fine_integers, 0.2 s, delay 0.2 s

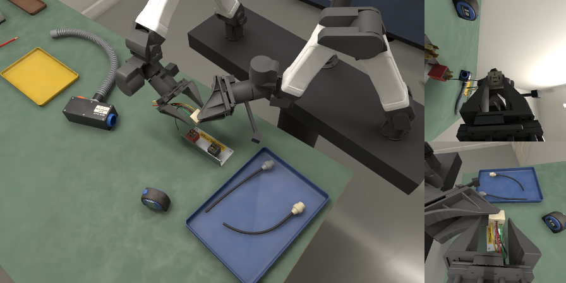R 441 -83 162, -7 78 -62, 99 -3 -16, 55. L 436 -66 157, 87 -49 3, 16 35 92, 30. Camera 756 349 866, -34 -41 -84, -70 71 -6
44099,-8343,16207,-17348,-15606,-6698,5501,43646,-6645,15671,11674,10351,5309,2953

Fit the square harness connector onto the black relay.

44112,-8052,15992,-17362,-15606,-6712,5500,43649,-6640,15669,11673,10353,5311,1932
